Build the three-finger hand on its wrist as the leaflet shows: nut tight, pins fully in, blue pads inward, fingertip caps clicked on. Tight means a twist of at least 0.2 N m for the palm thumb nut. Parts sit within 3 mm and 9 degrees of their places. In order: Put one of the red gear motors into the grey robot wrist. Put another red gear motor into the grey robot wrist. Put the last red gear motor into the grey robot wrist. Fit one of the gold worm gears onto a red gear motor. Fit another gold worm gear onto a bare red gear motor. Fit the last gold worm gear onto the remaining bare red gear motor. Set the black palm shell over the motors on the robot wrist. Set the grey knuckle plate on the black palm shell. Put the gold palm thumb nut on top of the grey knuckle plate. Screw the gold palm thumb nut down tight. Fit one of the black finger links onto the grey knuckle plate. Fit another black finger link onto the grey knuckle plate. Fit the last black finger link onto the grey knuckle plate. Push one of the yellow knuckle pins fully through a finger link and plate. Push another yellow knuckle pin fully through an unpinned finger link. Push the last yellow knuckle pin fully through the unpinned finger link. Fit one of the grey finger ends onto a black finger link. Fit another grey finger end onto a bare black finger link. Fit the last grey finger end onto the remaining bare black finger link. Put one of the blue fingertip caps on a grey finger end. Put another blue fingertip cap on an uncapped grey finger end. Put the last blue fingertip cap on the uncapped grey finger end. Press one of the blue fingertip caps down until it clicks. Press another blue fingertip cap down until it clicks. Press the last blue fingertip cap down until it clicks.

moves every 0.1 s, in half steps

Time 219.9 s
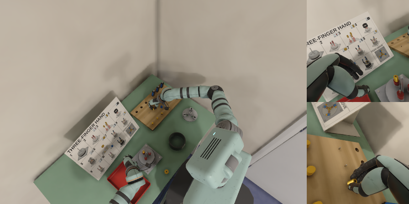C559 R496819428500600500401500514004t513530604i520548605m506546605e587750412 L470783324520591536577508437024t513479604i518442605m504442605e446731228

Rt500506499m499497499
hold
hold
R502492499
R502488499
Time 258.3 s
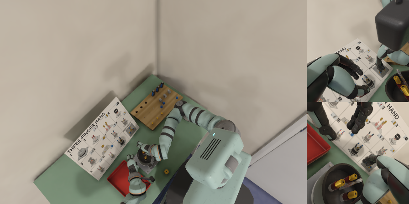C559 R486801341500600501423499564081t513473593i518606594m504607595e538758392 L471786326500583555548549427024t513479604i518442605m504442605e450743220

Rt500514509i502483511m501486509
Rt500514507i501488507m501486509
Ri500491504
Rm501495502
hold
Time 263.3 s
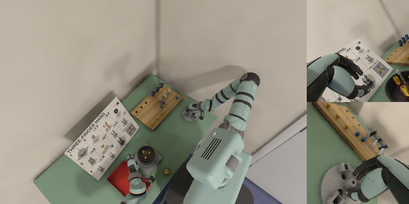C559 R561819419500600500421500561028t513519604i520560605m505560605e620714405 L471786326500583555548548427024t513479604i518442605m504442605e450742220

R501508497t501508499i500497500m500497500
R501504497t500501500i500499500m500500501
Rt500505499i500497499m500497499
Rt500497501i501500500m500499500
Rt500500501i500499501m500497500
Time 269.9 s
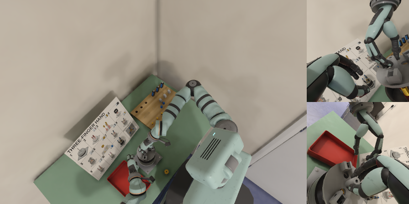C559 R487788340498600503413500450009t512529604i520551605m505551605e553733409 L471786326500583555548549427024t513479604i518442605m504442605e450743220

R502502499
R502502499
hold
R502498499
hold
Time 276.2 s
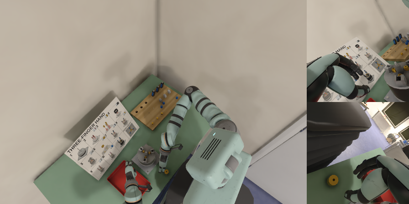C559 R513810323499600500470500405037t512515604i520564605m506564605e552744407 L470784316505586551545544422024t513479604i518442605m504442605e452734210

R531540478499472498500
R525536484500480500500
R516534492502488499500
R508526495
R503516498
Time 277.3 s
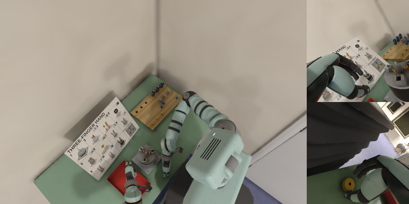C559 R517821320500600500483500402037t512515604i520564605m506564605e550751403 L470784316505586551545544422024t513479604i518442605m504442605e452734210

R503510501
R502512499
R502514499t501502500i500498500m500498500
R503512501t501504500i500499500
R503508501t500502500i500499500
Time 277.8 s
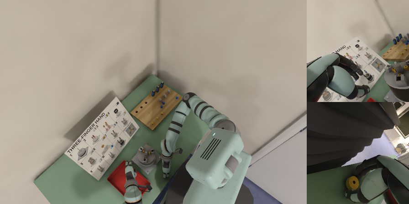C559 R517825320500600500483500402034t513517604i520563605m506563605e551754402 L470784316505586551545544422024t513479604i518442605m504442605e452734210

R502504499t500503500i500498500m500498500
Rt500508499i500496500m499496499
Rt500499500i500499500m499500500
R503498501t500500501i500499500m500498500
Rt500502501i500496501m500496501
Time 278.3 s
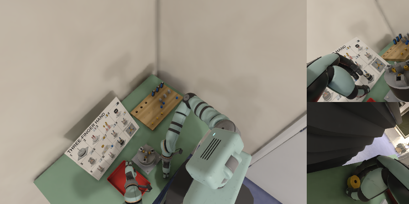C559 R517825320500600500483500402029t513519604i520561605m505561605e551754402 L470784316505586551545544422024t513479604i518442605m504442605e452734210

Ri500496500
Rt500505500i500495500m500495500
Rt500505500i500494500m500494500
Rt500502499i500499499m500499499
Rt500507498i499497499m500497499
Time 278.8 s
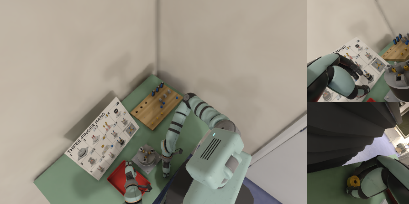C559 R517825320500600500483500402021t513522605i520556606m505555606e551754402 L470784316505586551545544422024t513479604i518442605m504442605e452734210

Rt501513496i499496498m500496497
Rt501515496i499494499m500494498
Rt501513496i499493498
Rt501513496m500493498
hold
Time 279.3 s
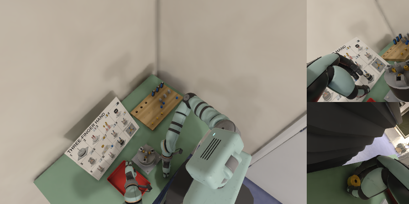C559 R517826320500600500483500402019t513524604i520556605m505556605e551754402 L470784316505586551545544422024t513479604i518442605m504442605e452734210

hold
R502494499
R502490499
R502486499
R500482500
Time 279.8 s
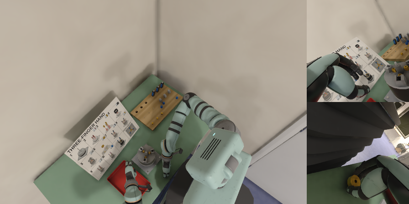C559 R517824320500600500483500402019t513524604i520556605m505555605e551754403 L470784316505586551545544422024t513479604i518442605m504442605e452734210

R494468506500498500500
R487452510498496501500
R474438519498492501500
R459428528500488500500
R448422534502484499500
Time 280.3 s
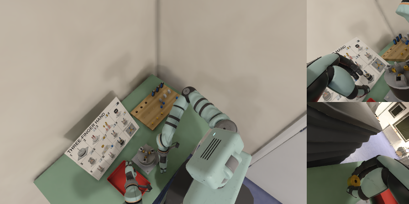C559 R510810324500600500489500401019t513524604i520556605m505555605e547741405 L470784316505586551545544422024t513479604i518442605m504442605e452734210

R443420538502482499500
R439422542500482500500
R438426544500482500500
R441434541500486500500
R447448535500488500500
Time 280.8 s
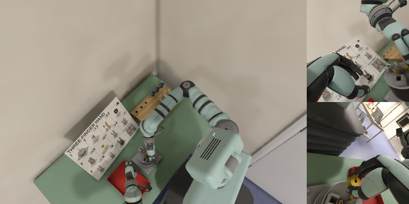C559 R493790336500600500505500400019t513524604i520556605m505555605e543729404 L470784316505586551545544422024t513479604i518442605m504442605e452734210

R459474528500492500500
R472498520
R487510510500500500500
R499514503
R503510501
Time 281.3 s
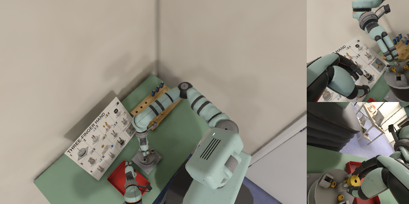C559 R486789341500600499509499400019t513524604i520556605m505555605e541730402 L470784316505586551545544422024t513479604i518442605m504442605e452734210

R503504498
hold
hold
hold
R503500501
R502502503497500499500
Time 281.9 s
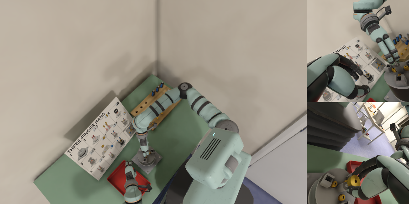C559 R486791340500600500509500400019t513524604i520556605m505555605e541731402 L470784316505586551545544422024t513479604i518442605m504442605e452734210

R502502503
R503502501498500501500
R503504498498500501500
R503504501
R503502501
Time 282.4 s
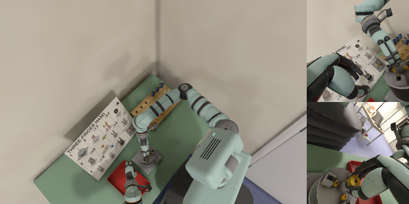C559 R486792341500600498509498400019t513524604i520556605m505555605e541732403 L470784316505586551545544422024t513479604i518442605m504442605e452734210

R502500499
R502500499
R503500501
hold
hold
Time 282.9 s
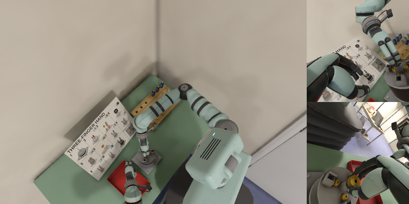C559 R486793341500600498509498400019t513524604i520556605m505555605e541733403 L470784316505586551545544422024t513479604i518442605m504442605e452734210

hold
R503500501t502513496
R503502501
hold
R503500501
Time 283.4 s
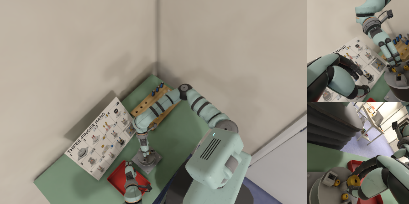C559 R486794341500600498509498400019t513524604i520556605m505555605e541733402 L470784316505586551545544422024t513479604i518442605m504442605e452734210

R503500501
R503500501t501509498i499494499m500495498
Rt500503499i500498499m500498499
Rt500499500i500501500m500501500
Rt500499500i500501500m500501500
Rt500498500i500502500m500501500
Rt500498500i500502500m500502500
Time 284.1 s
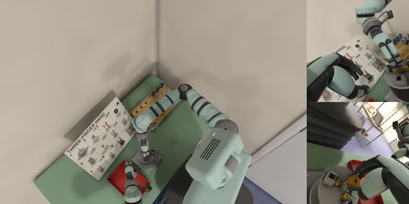C559 R486794341500600498509498400023t513523604i520559605m505558606e541734402 L470784316505586551545544422024t513479604i518442605m504442605e452734210

Rt500494500i500505500m500506500
Rt500489500i500510500m500512499
R502498499t500484500i500514500m500515499
Rt500485500i500513500m500513500
hold
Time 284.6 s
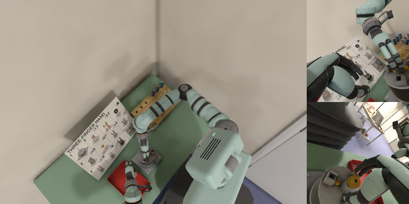C559 R486794341500600498509498400054t513507604i520573606m505574605e541734402 L470784316505586551545544422024t513479604i518442605m504442605e452734210

Rm500503500
hold
hold
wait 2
R528500478503500501500
R548500456504500500500e502488503
